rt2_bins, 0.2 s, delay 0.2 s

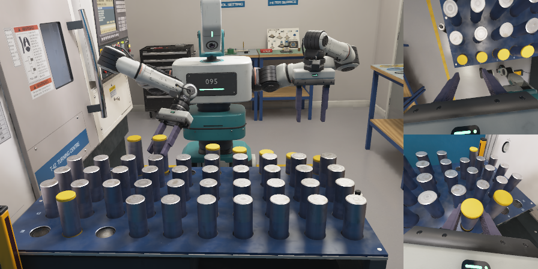R 429 -183 92, 67 -38 -64, -49 -87 0, 50. L 387 349 192, 0 0 -100, 0 -100 0, 70. Camera 1624 85 579, -94 -9 -34, -8 100 -4

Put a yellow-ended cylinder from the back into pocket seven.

0 128 128 125 128 128 128 184 128 128 128 128 128 128 116
